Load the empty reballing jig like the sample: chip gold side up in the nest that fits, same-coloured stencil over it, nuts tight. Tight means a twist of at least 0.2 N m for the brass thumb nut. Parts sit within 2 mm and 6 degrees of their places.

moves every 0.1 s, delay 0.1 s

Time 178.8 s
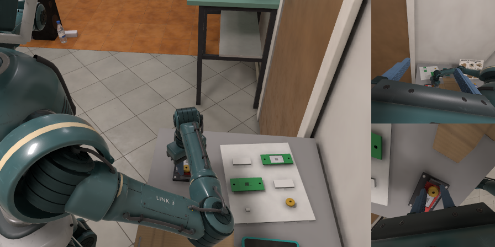C544 R503713412500600499431499428033e515657338 L440572451594524475473505404110e379626499

R500499500500444500500
R500500500500444500500e510484502
R500500500501444501500
R500500500500444501500
R500500500500443500500
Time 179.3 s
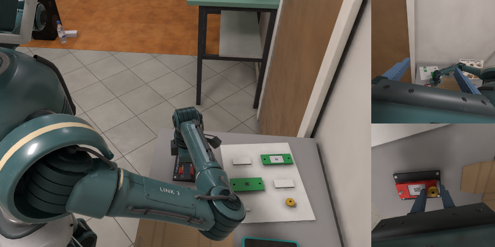C544 R503713412500600499524499403033e519649340 L440572451594524475473505404110e379626499

R500500500501443500500
R500500499501444500500
R500500499500444500500
R500500500500447500500
R500500501500466500500
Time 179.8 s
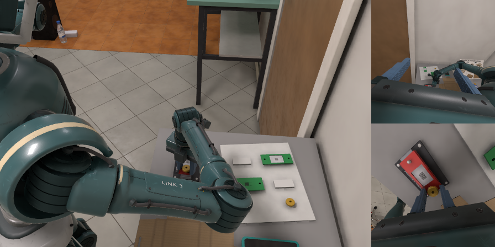C544 R503712412500600499595499469033e522644341 L440572451594524475473506404110e379626499

R500500500500487501500
hold
R500500500500500500478
hold
hold
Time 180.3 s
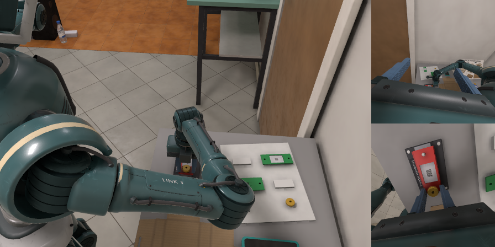C544 R503713412500600499599500490027e522643341 L440572451594524475473505404110e379626499

hold
hold
hold
R500500500500523500500
R500500500500546500500
R500500500500556500500
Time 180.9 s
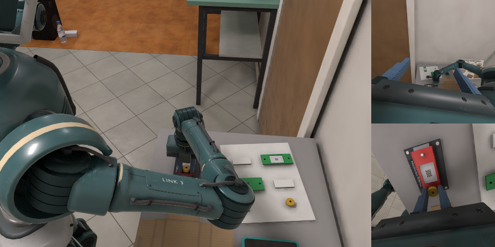C544 R503713412500600499595500469025e521645341 L440572451594524475473505404110e379626499

R500499500500557500500
R500499500500557500500
R500499500499557500500
R500499500499557500500
R500499500499557500500
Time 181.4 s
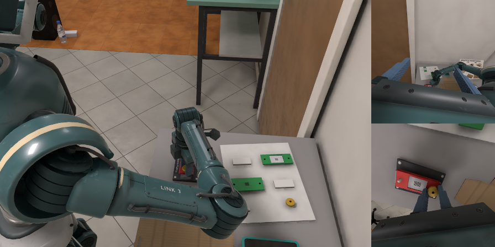C544 R503713412499600499523499403025e518652339 L441572451594524475473505404110e379626499

R500499500500557499500
R501499500500557499500e494509499
R501499500500556500500
R501499500500557500500
R501499500500557500500
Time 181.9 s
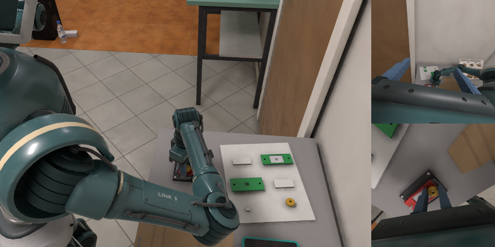C544 R503713412500600499429500429025e514658338 L440572451594524475473505404110e379626499

R501499500500557500500
R501499500500557500500
R501499500500557500500
R501499500500557500500
R501499500500557500500
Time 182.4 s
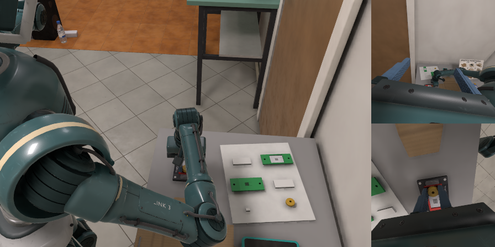C544 R503713412500600499403500524025e508665338 L440572451594524475473505404110e379626498

R501499500500557500500
R501499500500557500500
R501499500500557500500
R501499501500557500500e484513504
R501499501500557500500
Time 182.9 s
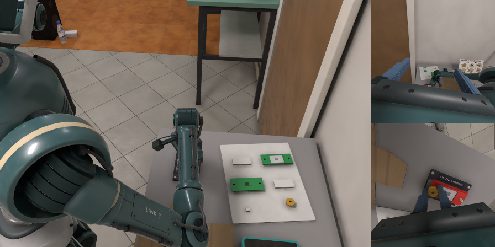C544 R503713412500600499480501598025e499673339 L440572451594524475473505404110e379626499

R502499501500557500500
R502498501500556500500
R502498501500557499500
R502498501500557499500
R502498501501557499500e475511510
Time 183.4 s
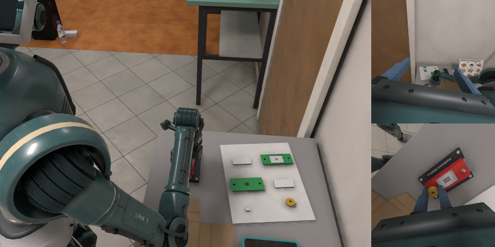C544 R503713412499600498566502575025e486681343 L440572451594524475473505404110e379626499

R503498501501557499500
R503498501501553499500
R503499501500534499500
R503498501500514499500
hold
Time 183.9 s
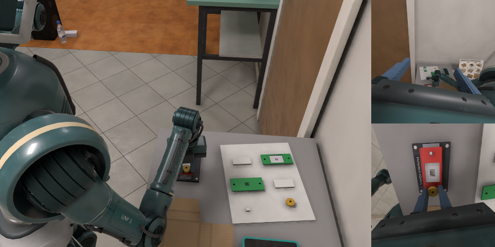C544 R502713412499600498600501504025e476684348 L440572451594524475473505404110e379626499

hold
R503498501501499499514
R503498501501499499509
hold
hold
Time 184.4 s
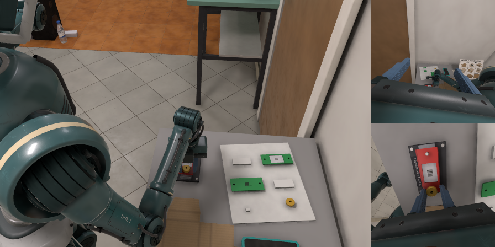C544 R503713412500600499600500503034e476684348 L441572451594524475473505404110e380626499

R499500501500496500500
R500501501500477500500e515496493
R500501500500456500500
R500500500500445500500
R499499500500443500500
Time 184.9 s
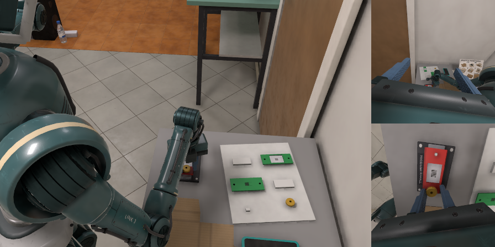C544 R503713412500600499590501543034e484682344 L441572451594524475473505404110e379626499

R499500500500443500500
R499500500500443500500e527485491
R499500500500443500500
R500500500500443500500
R500500500500444501500
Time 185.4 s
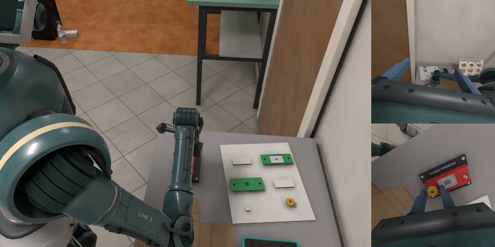C544 R503713412500600499509501600034e497675340 L440572451594524475473505404110e379626498

R500500500500444501500
R499500500500443500500
R499500500500443500500
R500500500500443500500
R500500500500443500500
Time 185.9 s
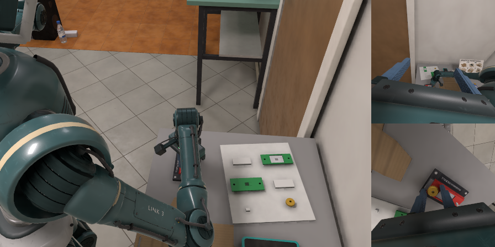C544 R503713412500600499420501560034e506667338 L440572451594524475473505404110e379626498

R500500500500443500500
R500500500500444500500
R500500500500444500500
R499500500500443500500
R500500500500443500500
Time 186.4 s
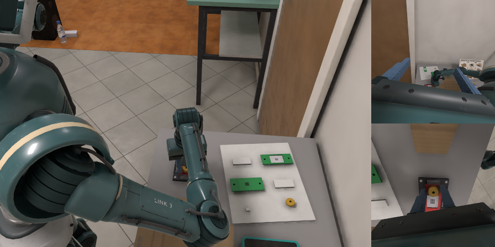C544 R503713412500600499407500463034e513659338 L440572451594524475473505404110e379626498

R500500499500443501500
R500500499500443501500
R500500500500443500500
R500500500500443500500
R499500500500443500500e509485503
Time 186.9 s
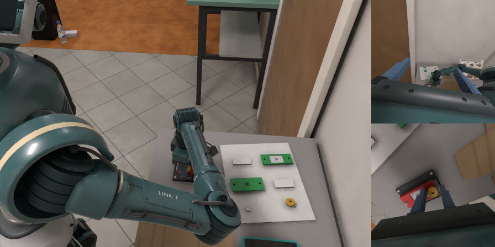C544 R503713412500600499484499401034e518652339 L440572451594524475473505404110e379626498

R500500500501443500500
R500499500501443500500
R500500500500444501500
R500500500500444500500
R500500500500443500500
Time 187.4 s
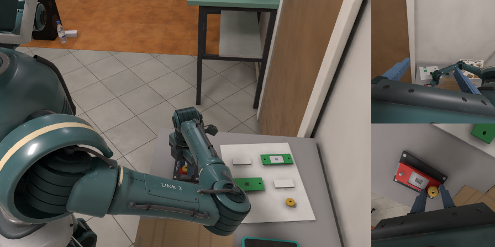C544 R503713412500600499575499434034e521646341 L440572451594524475473505404110e379626499

R499500499500447500500
R500500500500466500500
R500500500500487501500
hold
R500500500500500500478
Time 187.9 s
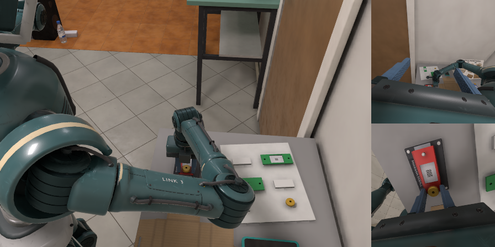C544 R503713412500600499599500490034e522643341 L440572451594524475473505404110e379626499

R500500500
hold
hold
hold
hold
R500500500500523500500
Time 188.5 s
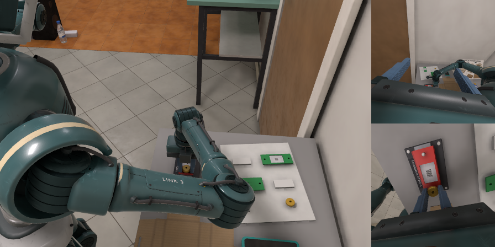C544 R503713412500600499600500490025e522643341 L441572451594524475473505404110e379626499

R500500500500546500500
R500500500500556500500
R500500500500556500500
R500500500500557500500
R500500500499557500500
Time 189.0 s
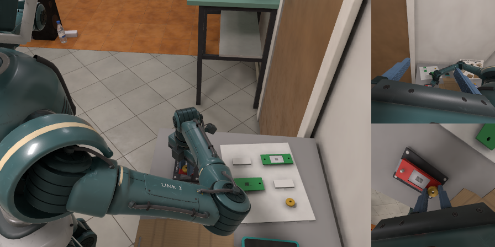C544 R503713412500600499552500415025e520649340 L440572451594524475473505404110e379626499

R500500500499557500500
R501500500499557499500
R501499500499557499500e494509499
R501499500500557500500
R501499500500557500500
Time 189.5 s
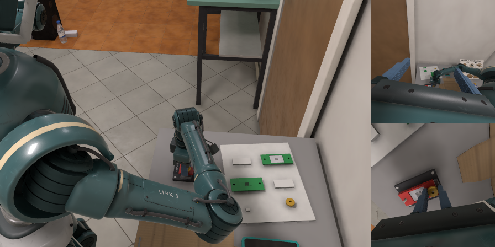C544 R503713412500600499454499411025e516655339 L440572451594524475473505404110e379626498

R501499500499557500500
R501499500499557500500
R501499500499557500500
R501499500500556500500
R501499500500556500500
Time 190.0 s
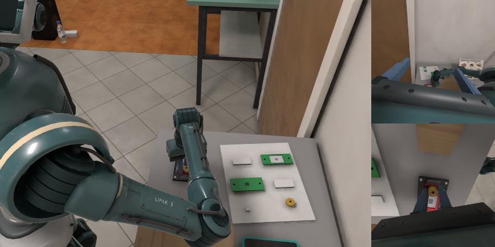C544 R503713412499600499400499492025e511662338 L440572451594524475473505404110e379626498

R501499500500557500500
R501499500500557500500
R501499500500557500500
R501499500500557500500e487513502
R501499500500557500500
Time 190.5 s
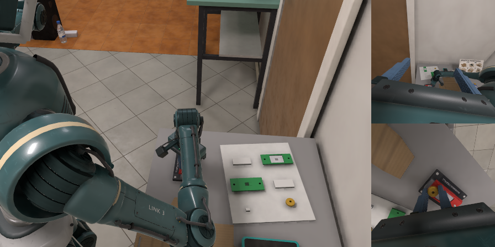C544 R503713412499600499442500581025e503670338 L440572451594524475473505404110e379626498

R501499500500557500500
R501499501500557500500
R501499501500556500500
R502499501500557500500
R502499501500557500500
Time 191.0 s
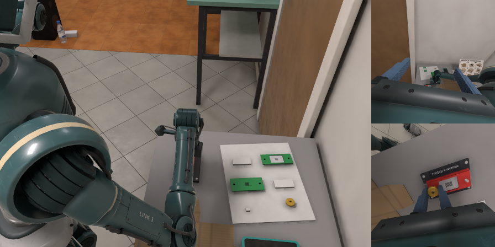C544 R503713412499600499539501592025e493678341 L440572451594524475473506404110e379626499

R502499501500557499500e478511509
R502499501500557499500
R503499501500557499500
R503499501500553500500
R503499501500534500500
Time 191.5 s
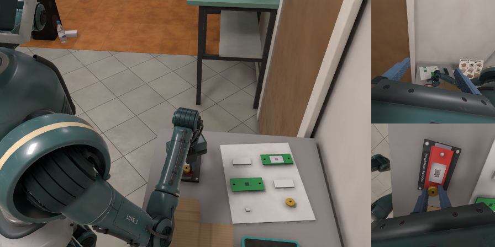C544 R502713412499600499599501517025e479684346 L440572451594524475473506404110e379626498

R503499501500513499500
hold
R503499501501500499500
hold
R503499501500500499515
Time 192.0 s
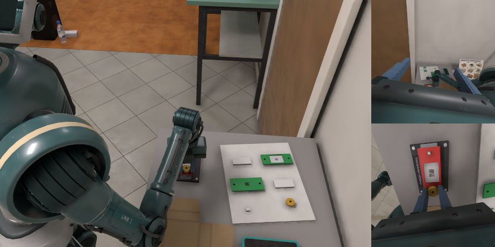C544 R502713412499600499600501504025e477684347 L440572451594524475473505404110e379626499

R503499501500499499509
hold
hold
R499499501500496500500
R499499501500478500500e514496493
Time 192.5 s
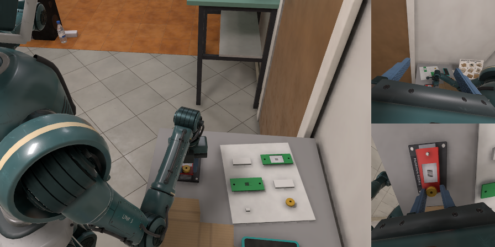C544 R503713412500600499600501507034e478684347 L440572451594524475473505404110e379626498

R500500501500457500500
R500500500500446500500
R499500500500445500500
R499500500500445500500
R500500500500445501500e526486490
